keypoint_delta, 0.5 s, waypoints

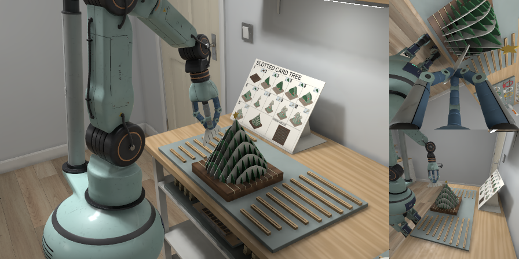R 21 553 1183, 15 98 -9, 86 -18 -47, 0, tips 0 -9 147, 5 4 145, -5 4 145. Base. Camera 797, -2 43 90, 100 5 0

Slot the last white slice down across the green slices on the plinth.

R529521615503499485493497474t500510495i492493494m508494495 B500500500
